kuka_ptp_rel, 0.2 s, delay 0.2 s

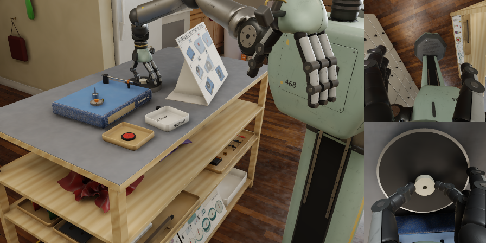R joints 10 109 -66 56 -53 46 -61, 140 -849 40, -2 4 -100, -48 88 4, 31, tips 0 -26 144, 23 78 146, 0 23 146, -23 77 145. L joints 160 24 -117 109 -77 61 -104, 394 115 379, 0 0 -100, 0 -100 0, 126, tips 0 76 145, 23 -74 147, 0 -74 147, -23 -74 147. Torso joints 692. Camera 860 457 573, -53 -72 -45, -82 58 3

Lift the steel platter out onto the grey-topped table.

R: PTP_REL {A1 0.11, A2 0.32, A3 -0.03, A4 0.27, A5 -0.11, A6 0.05, A7 0.00}
R: GRIP(44.5)
R: SET_thumb({thumb_x 0.0, thumb_y -6.1, thumb_z 0.8})
R: SET_index({index_x 0.0, index_y 8.1, index_z -4.1})
R: SET_middle({middle_x 0.0, middle_y 6.6, middle_z 0.6})
R: SET_ring({ring_x 0.0, ring_y 8.1, ring_z -4.1})
